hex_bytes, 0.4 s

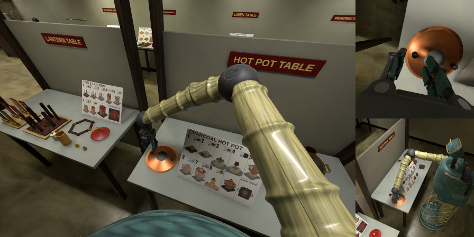R -174 718 532, 0 100 -1, 95 0 -32, 50. Base. Camera 812, 0 67 74, 100 0 0

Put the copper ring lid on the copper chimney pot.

7F7804883800800800B49800800800
